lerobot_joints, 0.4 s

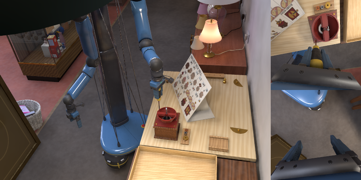R joints 78 -10 71 0 -62 0, 131 -449 726, 0 0 -100, 98 22 0, 94. L joints -24 36 70 0 -106 -136, 592 -7 1052, 0 0 -100, 36 -93 0, 30. Torso joints 831. Base. Camera 1664 -729 2111, -70 37 -61, 53 84 -10
{"right_j1.pos": 77.5, "right_j2.pos": -9.6, "right_j3.pos": 71.5, "right_j4.pos": 0.0, "right_j5.pos": -61.6, "right_j6.pos": -0.3, "right_grip.pos": 100, "left_j1.pos": -23.6, "left_j2.pos": 36.0, "left_j3.pos": 69.8, "left_j4.pos": -0.2, "left_j5.pos": -105.9, "left_j6.pos": -135.5, "left_grip.pos": 32, "t1.pos": 830.9, "forward.pos": 0.0, "left.pos": 0.0, "turn_left.pos": 0.0}

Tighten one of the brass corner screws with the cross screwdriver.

{"right_j1.pos": 77.6, "right_j2.pos": -9.7, "right_j3.pos": 71.5, "right_j4.pos": 0.0, "right_j5.pos": -61.6, "right_j6.pos": -0.3, "right_grip.pos": 100, "left_j1.pos": -23.6, "left_j2.pos": 36.1, "left_j3.pos": 70.5, "left_j4.pos": -0.2, "left_j5.pos": -106.7, "left_j6.pos": -112.5, "left_grip.pos": 0, "t1.pos": 830.9, "forward.pos": -0.2, "left.pos": 0.0, "turn_left.pos": 0.0}
